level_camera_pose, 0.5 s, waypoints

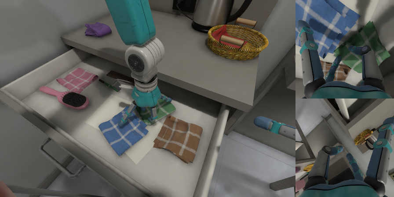R 251 175 83, 24 61 75, 18 -79 58, 16, tips 0 -15 123, 96 0 109, 0 15 123, -96 0 108. L -4 386 275, 1 100 -2, -52 2 86, 30, tips 0 21 123, 93 0 111, 0 -21 123, -94 0 110. Base. Head 31 49. Camera 412, 0 75 66, 100 0 0
R563544271524561575518421558016t500500500i500500500m500500500r500500500 L499597319501600498448502586030t500500500i500500500m500500500r500500500 B500500500 E500500

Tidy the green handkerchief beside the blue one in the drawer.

Ri501500499m500500499 L499599319501600498447502585029i503500497r498500498 E499499
